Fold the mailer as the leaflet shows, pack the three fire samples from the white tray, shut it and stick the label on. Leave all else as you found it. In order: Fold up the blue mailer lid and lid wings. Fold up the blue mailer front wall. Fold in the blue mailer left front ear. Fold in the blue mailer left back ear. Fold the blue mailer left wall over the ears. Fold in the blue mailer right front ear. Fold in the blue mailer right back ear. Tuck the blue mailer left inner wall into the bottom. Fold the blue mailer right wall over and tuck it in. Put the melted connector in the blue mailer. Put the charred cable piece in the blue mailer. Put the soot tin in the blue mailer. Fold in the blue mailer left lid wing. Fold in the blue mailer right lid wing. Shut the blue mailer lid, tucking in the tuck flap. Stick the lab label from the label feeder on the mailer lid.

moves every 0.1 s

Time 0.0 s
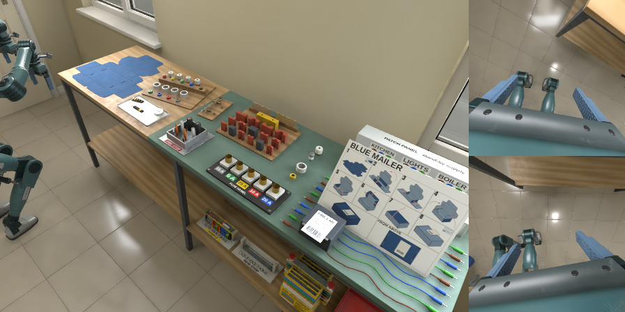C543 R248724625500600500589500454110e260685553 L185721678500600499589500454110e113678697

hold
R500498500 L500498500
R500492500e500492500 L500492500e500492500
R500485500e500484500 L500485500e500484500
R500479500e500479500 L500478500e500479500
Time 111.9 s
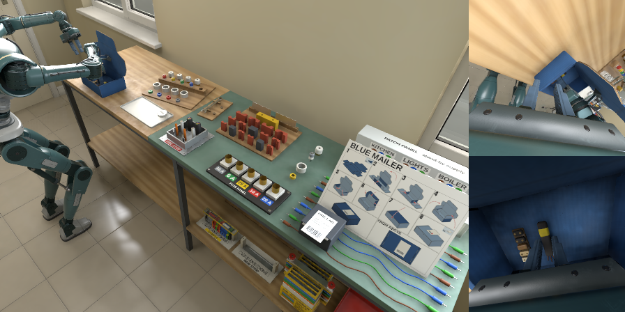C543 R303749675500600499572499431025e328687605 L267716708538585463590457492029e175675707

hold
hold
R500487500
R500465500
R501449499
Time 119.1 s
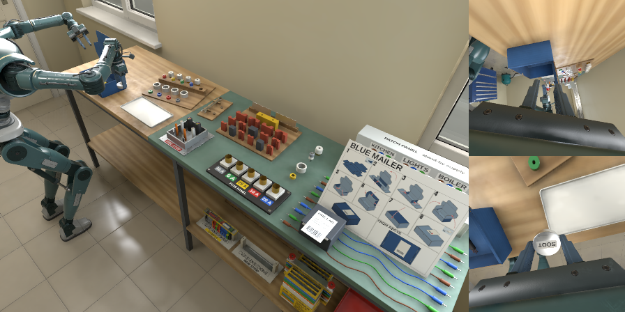C543 R350722628500600500572500430050e349675552 L277710720559553440580469552029e185681707

R460500536e499499538 L509496508489494500500
R459500536 L510497507489494500500
R460500536 L511497507488495500500
R461500537 L512497507488495501500
R463500539 L514497507488495501500e523508497
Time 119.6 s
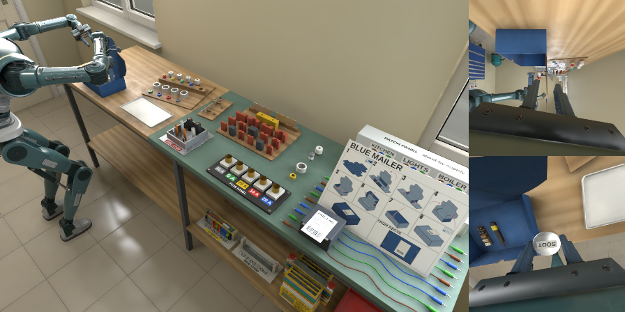C543 R328722647500600500572500430050e347676573 L283709724565540436574483565029e193683706

R464501540 L514497506488496501500e525511494
R467507539 L515498505488496501500
R471517535 L518497504489496501500
R482533523e487513522 L521497499490497501500
R493544510e493517509 L524498493492497501500
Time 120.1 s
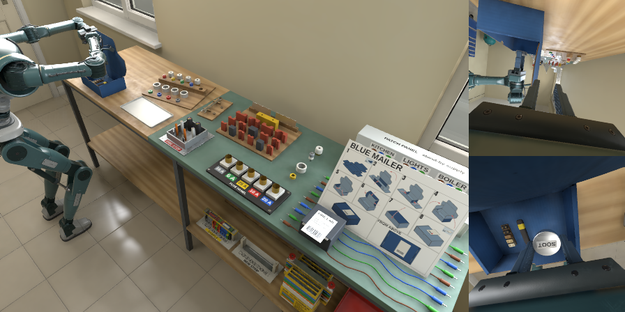C543 R314732664500600499572499430050e338679593 L293707725569527433570498571029e208686703

R499544502 L524499488e514507495
R499538500 L521500486e508508496
R500529500 L512500490500500500500e504504499
R500522500 L504500496
R500512500
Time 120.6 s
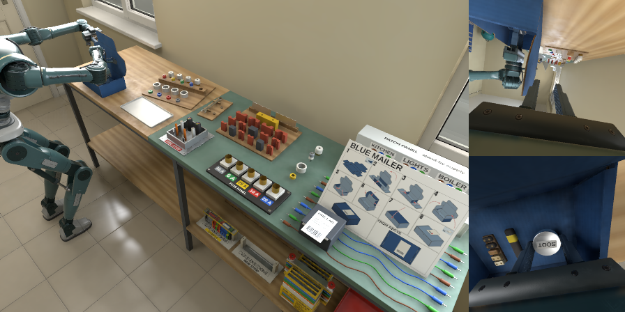C543 R314748664500600500572500430050e337687593 L300707720569526433569500572029e212688701

hold
hold
hold
R500499500500500500516
hold
hold
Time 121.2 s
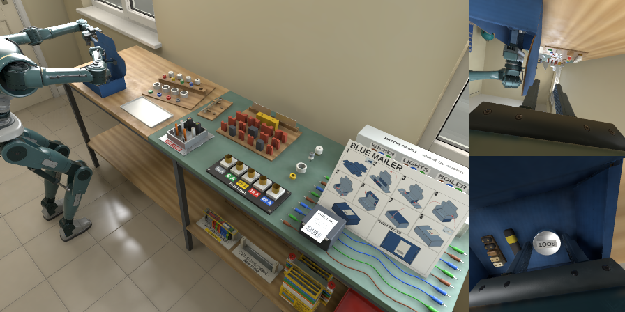C543 R314749664500600500572500430066e337688593 L300707720569526433569500572029e212688701

hold
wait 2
R500502500
R500504500
R500506500
R500506500
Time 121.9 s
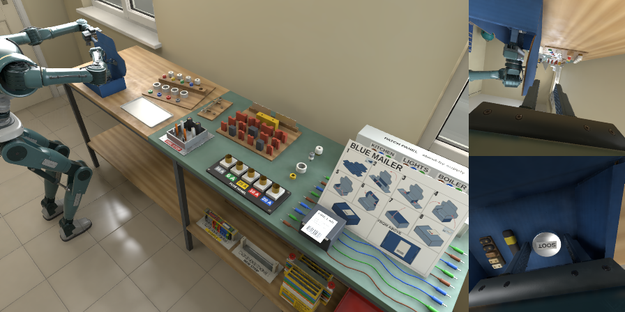C543 R314750664500600500572500430066e336689593 L300707720569526433569500572029e212688701

R500505500
hold
hold
L491501492499501500514
L481501483499501500524
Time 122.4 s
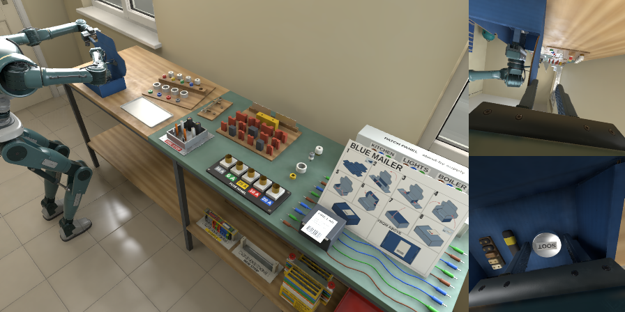C543 R314750664500600500572500430066e336689593 L297707718569526432570500571039e209689702

L481501475
L490501469500501500513
L502500464
L513500464499501500488e491505499
L523499468e505501499
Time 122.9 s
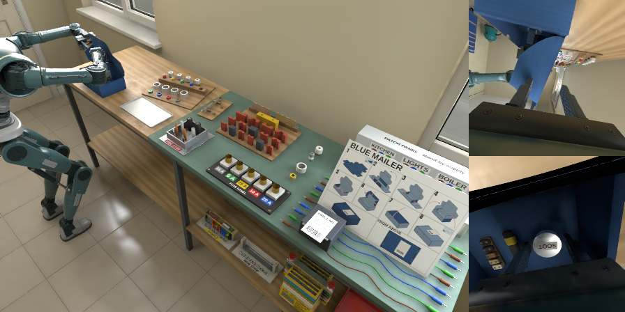C543 R314750664500600501572500431066e336689593 L296707702569527432570500571050e193696703

R501505499 L527499474499500500476
L524500481
L518501489500500500481
L514500495
L511500498500500500490
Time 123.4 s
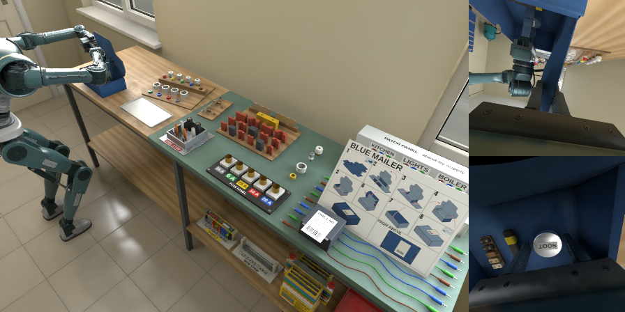C543 R314750664500600500572500430066e336689593 L305707695569526432570500571015e199696702

L507500499500501500491
L504500499500503500493
L502500498500503500495
R500501499 L502501497500503500495
R500482499
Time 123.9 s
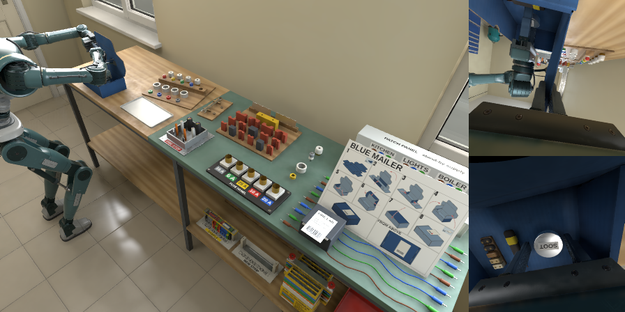C543 R314750664500600500572500430066e336689593 L307707695566526429573499568008e203695702

R500459500
R501445500
R502447497500501501494
R509457491502506505500e510480487
R516468486504511509488
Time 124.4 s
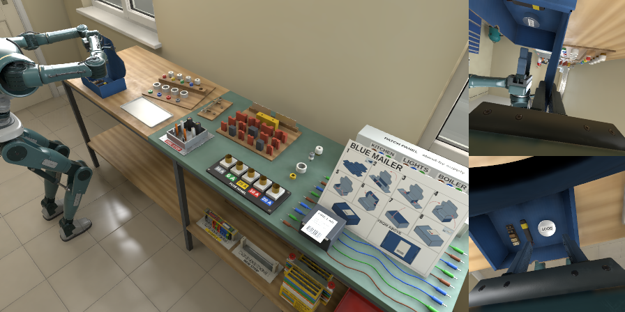C543 R317724662496600503567505426056e340678591 L307707695566526429574500568008e203695702

R520481482505514511500
R520490482505515511494
R521494482506515512500
R521494481506514512494
R520494481505514511500
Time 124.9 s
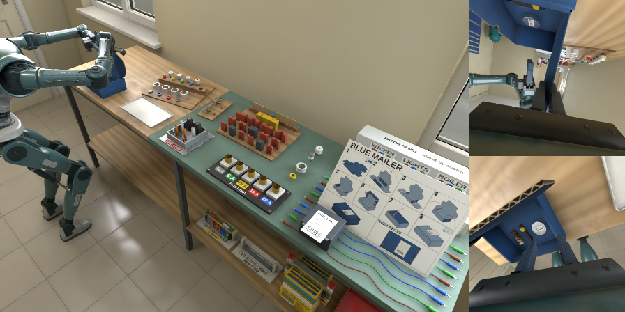C543 R328719652477596517542525413041e347680571 L307707695566526429574500568008e203695702

R520494482505515511494
R520494483505514512500
R520495484505514513497
R519495489504514513500
R517494493503513513500
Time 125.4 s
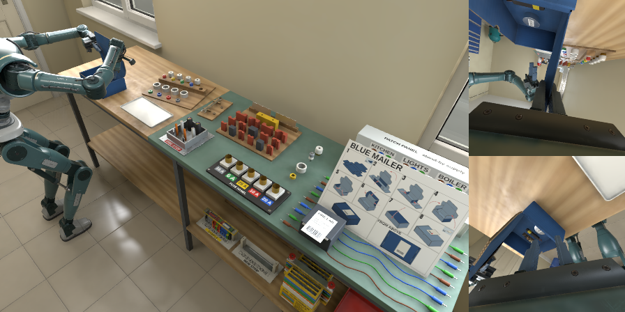C543 R338715644463587533511539409032e349683554 L307707695566526429574500568008e203695702

R515495497503512514500
R515495500502512515500
R514495502501511516500
R513494504501511516500
R513495505501511516500e500501501
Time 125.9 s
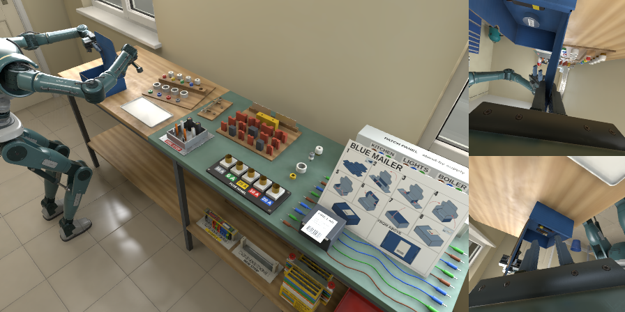C543 R346712644448573545480541411032e348686551 L307707695566526429574500568008e203695702

R513495506501511516500
R512495506501510516500
R512495507501510516500
R512495509501510517500
R512495511500510517500
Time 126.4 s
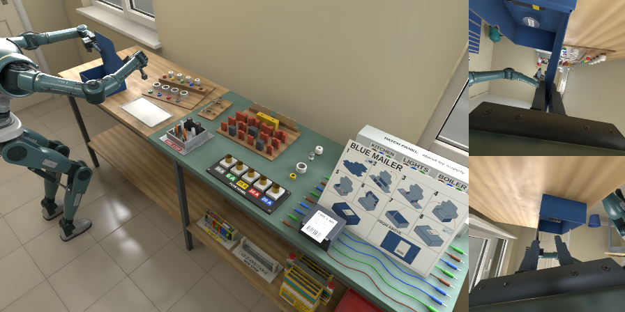C543 R353710648438554557452532418032e348688553 L307707695566526429574500568008e203695702

R512495512499509517500
R511496514499508517500
R511496517499507517500
R510496521498507518500
R507495526498506518500
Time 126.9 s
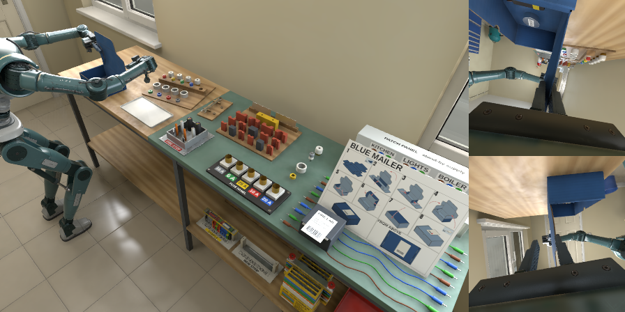C543 R358707657432534565434510426032e346691564 L307707695566526429574500568008e203695702

R502496529498506516500
R491497532499504511500
R483499531
R486500520500501501500
hold
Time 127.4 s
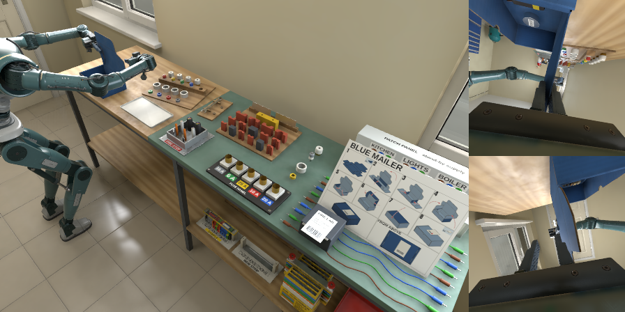C543 R353706671431526568430500429032e343692576 L307707695566526429574500568008e203695702

hold
R500500499
hold
R500500500
R499500498500500500511
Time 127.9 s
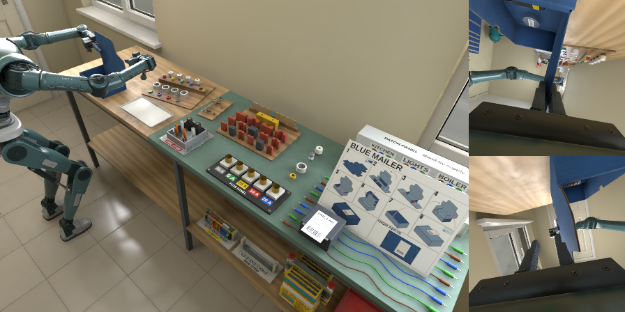C543 R353706670432526568430500429032e343693575 L307707695566526429574500568008e203695702

R493500488
R486501478500500500518e507506465
R476501479e506506462
R468500488500499501506
R464500501
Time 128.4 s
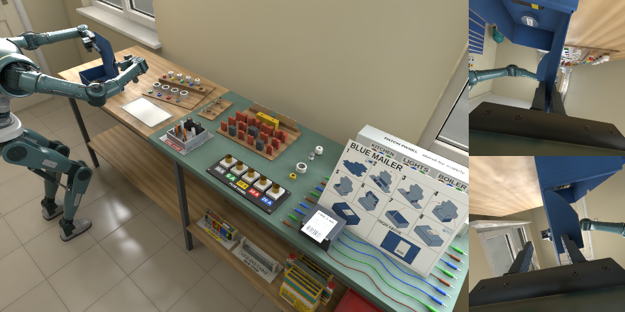C543 R343706663432526568429500429057e345696560 L306707694563526427576500565008e204695702

R464500512500499500488
R468499520
R472500525500499500480
R481500523
R489500518500500500482
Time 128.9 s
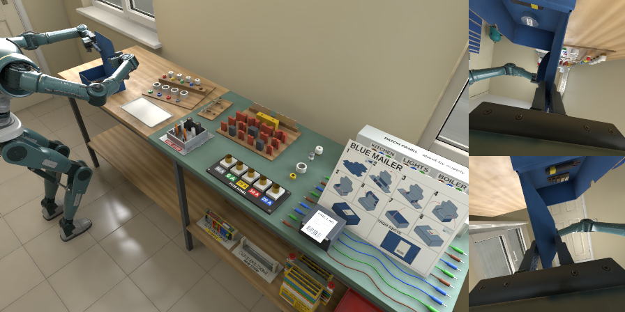C543 R330706672431526567430500428028e344698564 L307707695565526429574500568008e203695702

R496499514 L501501500500500500500
R498500512500500500486
R499500508500499500500
R498501503500497501495
R498500502500497501495
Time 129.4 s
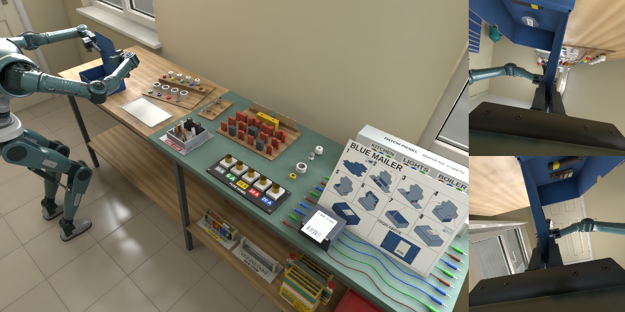C543 R329706676429526566432500427010e343698569 L307707695565526429574500568008e203695702

R497500501500497500495
R497500501500497500500
hold
hold
hold
L499501498500499500510
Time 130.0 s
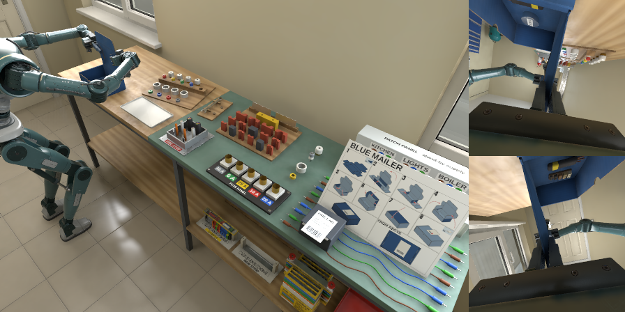C543 R329706676428526564433500426009e343698571 L307707695565526429574500568008e203695702

L497501498500497500522
L495501499
L493499501500498500528
L490499504
L488499507500500500519
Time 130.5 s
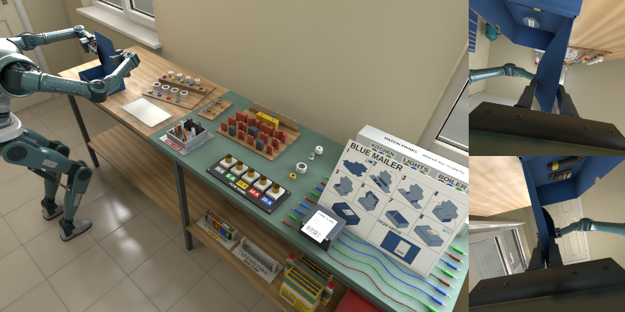C543 R329706676428526564434500425009e343698571 L303707695568526431571500570044e198696703

L483498515501500500500
L481495523503500501487
L486488528506501503500
L496481528510502505474
L503477524512502506500
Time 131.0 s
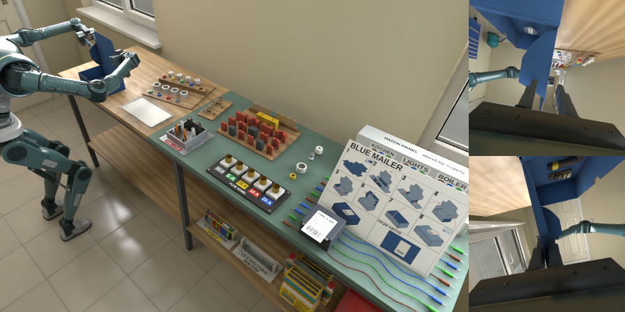C543 R328706676428526564434500425009e343698571 L296703707566534433572497569033e197690704

L508476518512501506478
L519473504512502506500
L530471489513502507484e532465495
L536472477514502507500e534465492
L536476471513502507500e535468488
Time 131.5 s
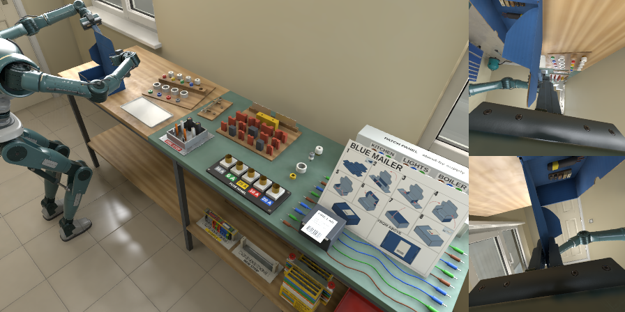C543 R328706676428526564434500425009e343698571 L308689707558557441576490565000e213673703

L535487464512503506500e531476486
L534496458511503506500
L532501456510502505500
L528501457509502505500
L511499467506502503500
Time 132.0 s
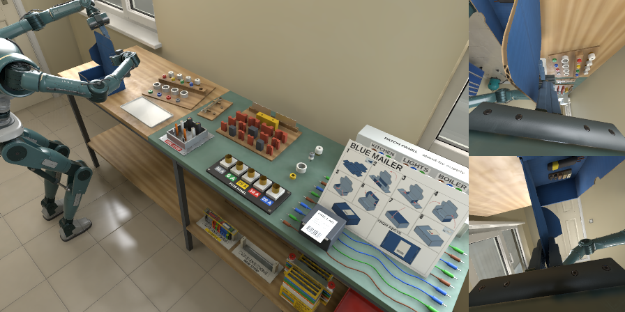C543 R328706676428526564434500425009e343698571 L325686685548573451580487558000e229664695

L493496477503501502500
L482499483501500501500
L481503483501500501500
L482509482502501501500e480501511
L483513482503501501500
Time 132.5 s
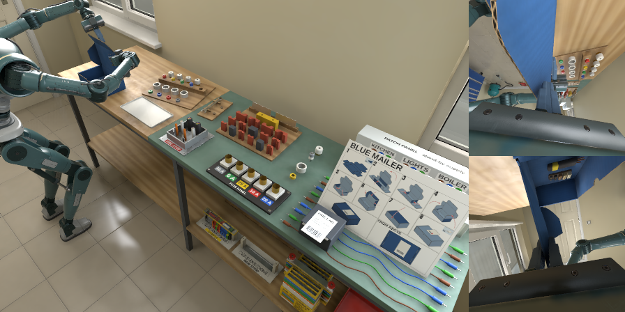C543 R327706676426526563436502423010e343697571 L319686676547577456580485558000e221663699

L485518485504501501500
L487523488505502501500
L491526493507502501500
L496527497507502501500
L498519499504501501500
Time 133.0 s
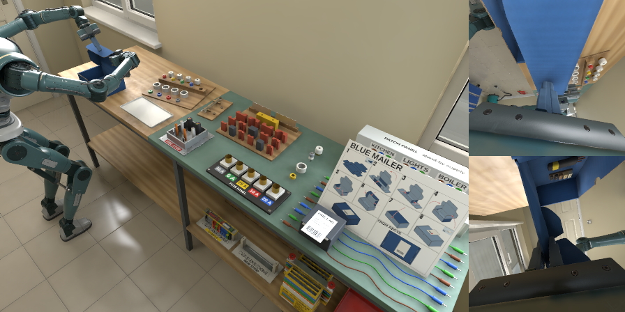C543 R328706676427526563435501424010e343697571 L315696671547581464581477554000e216665701

R503500501 L499510500
hold
hold
hold
R502500498499504501510
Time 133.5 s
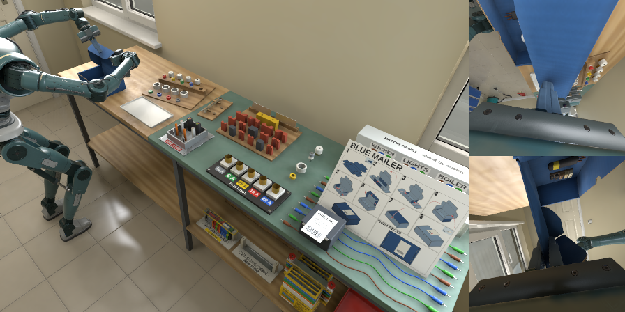C543 R328706676427526563435501424009e343697571 L315698671547581465581476554000e216666702

R501500496499506501518
R501500494499506500500
R501500494499504500519
R503500493
R505501490500500500519
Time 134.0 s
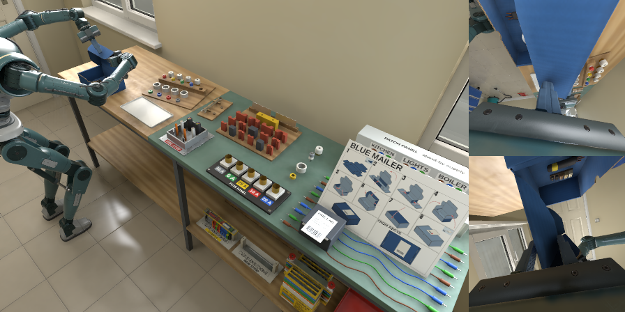C543 R329706673432526569429500430042e344698564 L314698671547581465581477554000e216666702

R510501484
R515501480500500500494
R521500486
R525500495500500501476e502496503
R525500502e502494511
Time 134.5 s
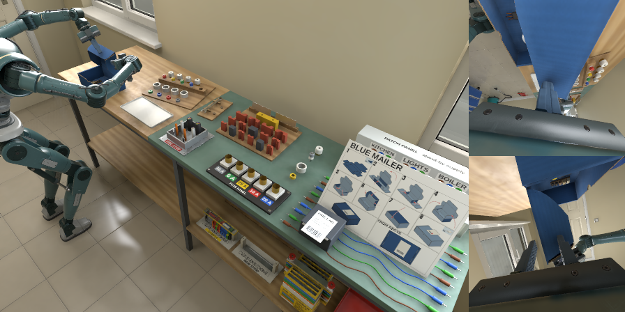C543 R338706666432526569429500430037e345697560 L314698671547581465581477554000e216666702

R522501505500500500480
R516502508
R509505512500500500485
R495509521
R481514528500499499492
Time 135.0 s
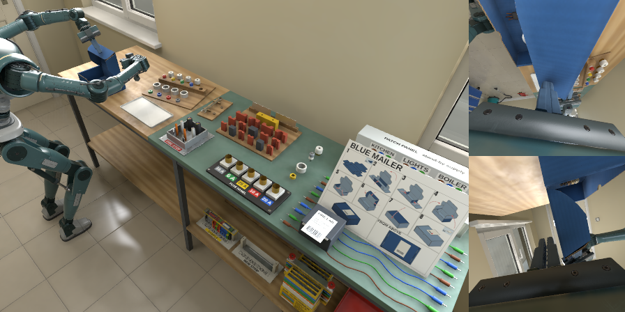C543 R344708672432525569429500430004e344696569 L314698671546581465581477554000e216666702

R473513527500497500500
R471510522500494500500
R471507517500492500500
R474505514500491500500
R484503509500494500500
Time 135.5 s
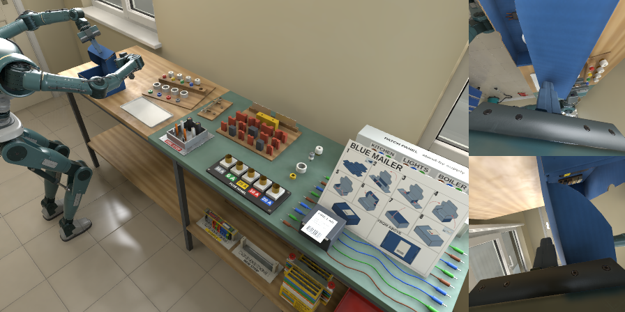C543 R329713683424526560438500422000e339699582 L314698671546581465581477554000e216666702

hold
hold
hold
R495500496500498500500 L499504500501498500500
R491500493500496500500 L498506497501495499500e495495502
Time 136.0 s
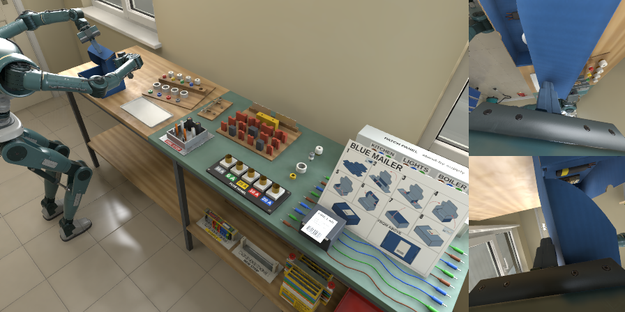C543 R326713683422526557441500419000e338699583 L314698670548581467580476555000e216666702

R490500491500496500500e504498493 L493509492502495498500e489497505
R490500490e505499488 L488512488503497498500
R488501489e504504484 L484517485504498497500
R488502488 L483521484504498497500
R487502487 L483524484504498497500
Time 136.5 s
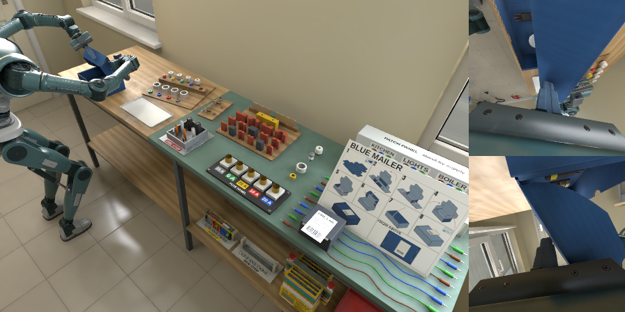C543 R321714678421526556442501419000e340700577 L307704662554580474575468557000e208666704

R487503487 L485527486504498497500
R487505488 L487528488504498497500
R488507489 L489528491504498497500
R490509490 L492527494504497497500
R490509490 L493526496504497497500
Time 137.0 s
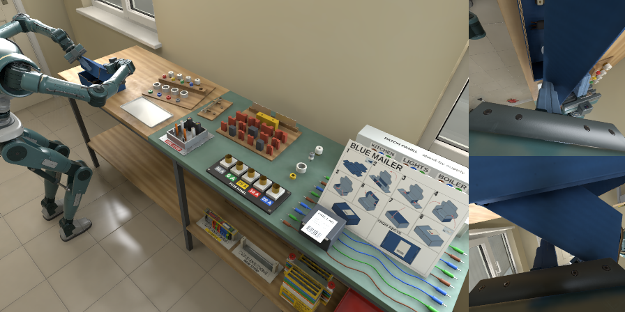C543 R316717672421526556442501418000e341703570 L300717655560578481571459557000e204670706

R491510491 L495524497504498497500
R492510492 L496522497504498497500
R493510493 L497521498504498498500e499524499
R494510494 L498520499503499498500e497530498
R495510495 L498518500502499498500e497526497
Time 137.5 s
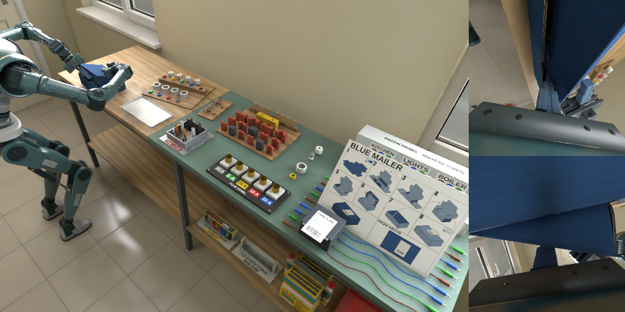C543 R313722669421526556443500418000e341706566 L298727652564575486568453557000e203681705

R496509496 L499514501e497520497
R497507497 L500508502e499514497
R497505498 L500501502e499509498
R498505498 L496491498e497508499
R497506498 L490482495e494510499
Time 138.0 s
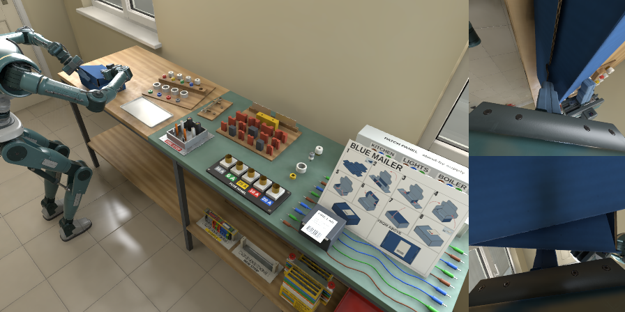C543 R312724668421525556443500418000e340707565 L296727651565575487567452557000e201688704

R497510497 L482478507e481504502
R497511498 L475479522
R498512498 L471480534
R499512499 L470482539
R500510499 L469483541
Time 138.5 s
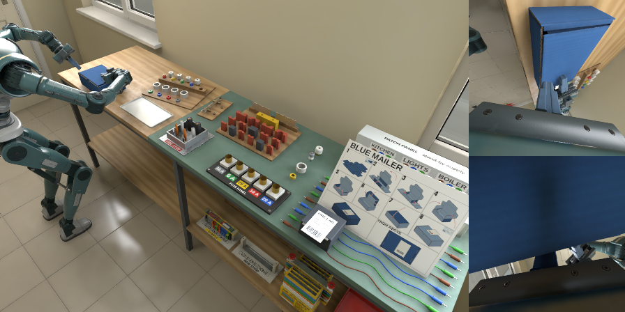C543 R311730667421526555443500418000e339709564 L281717665565575488567452556000e182685706

R499508500 L471484538
R500505500 L482490524
hold
hold
L501501500
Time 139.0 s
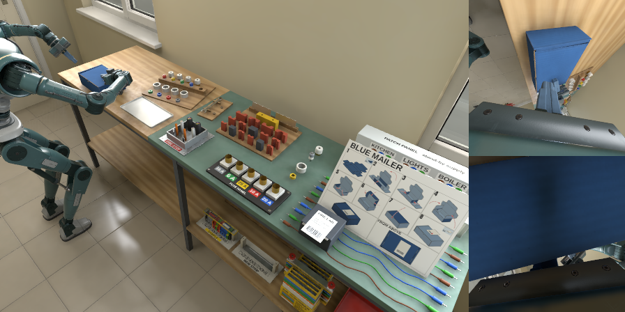C543 R311730667420525555443500418000e339709564 L275713673565575488567452556000e169681705

hold
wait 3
R509487493499502497500 L507493502496500505500
R517472486498504493510 L514486504492501511500e529488506
R521467486498506488507 L517481504490502513500e535484506
R518476488497507485507 L516481503490503513500
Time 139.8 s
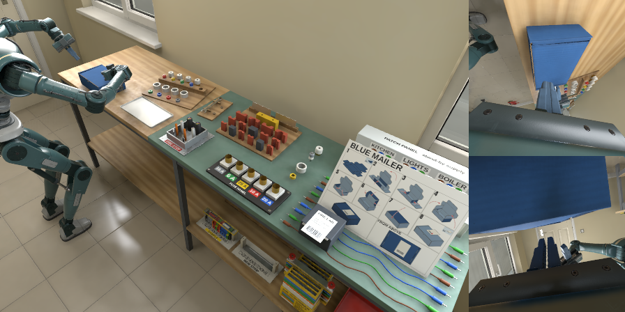C543 R317722663426534559439504421004e343702557 L280709675554581479573466559000e179677707

R516483490497507484500 L516482504490503514500
R516486491498507484504e509472483 L517482504490502514500
R516487492498508484500e507474484 L517482503491502513500
R516487492497508483500 L516482503491502513500
R516487492497508483500 L516482504491502513500
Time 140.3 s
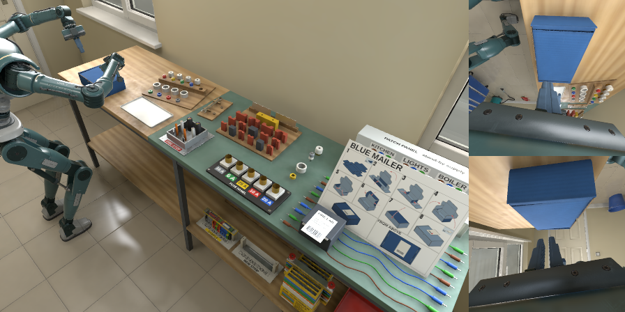C543 R325713658449556565432520430010e347689548 L288699677531587462581497559000e199671707

R516487492497508483505 L515484504491502512500
R515488492497507484500 L509490502494501508500
R515488492497507484503
R515488492497508483500 L500500501
R515487492497508483503
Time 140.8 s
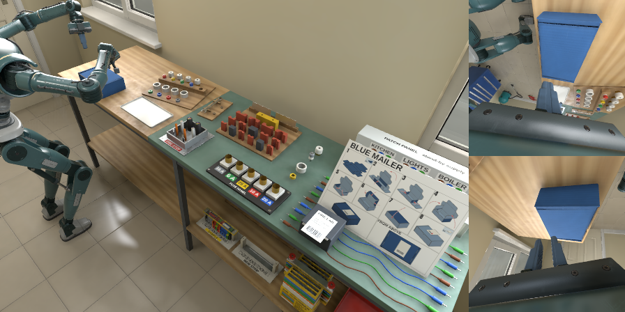C543 R334706654479571567432538438018e348680543 L292695678520586453582512557000e209668704

R515487492497508483500
R516487492497508483503
R516488492497507484500 L500500500
R516488492497507484500
R516488492498508483500
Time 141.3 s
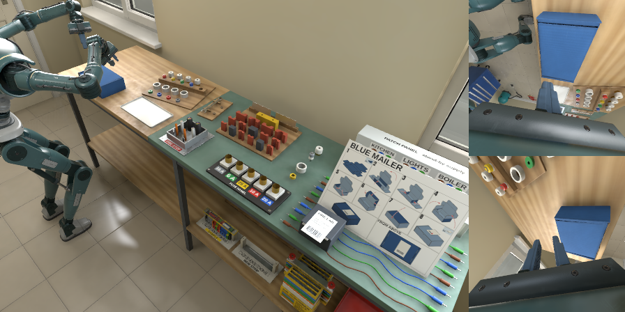C543 R342700649511576564438555445024e349674542 L292695678520586453581512557000e209668704

R515487492498508483505
R515487492497508483500
R516487492497508483503
R516487492497508484500e501491504
R514488493497507485500e501492505
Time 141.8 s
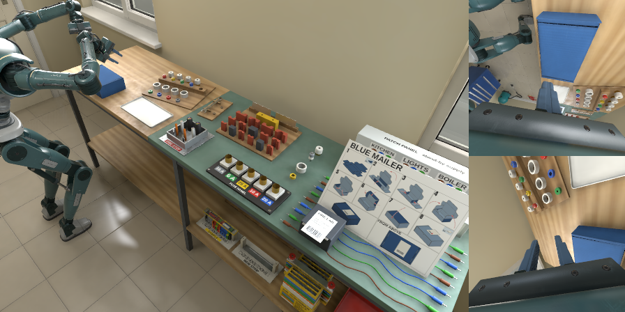C543 R350693645543570557450571450032e349670544 L292695678520586453581512557000e209668704

R509492496499505490500e500494505
Re500499502
hold
hold
hold
hold
